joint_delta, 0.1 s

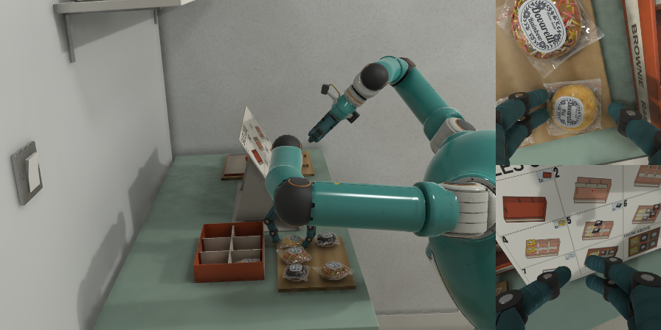R joints 148 87 -76 137 -93 91 -4, 462 -190 230, 71 -3 -71, -5 -100 -1, 15, tips 0 -16 145, 12 16 147, -12 15 147. L joints 118 52 -72 104 -82 93 76, 480 60 31, 0 0 -100, 100 -5 0, 62, tips 0 40 146, 12 -39 147, -12 -39 147. Torso joints 360. Base. Camera 142 1418 671, 29 -91 -30, -96 -29 -6

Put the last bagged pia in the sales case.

R500500500500500500500501t500500500i500500500m500500500 L499500500501499499500501t500500500i500500500m500500500
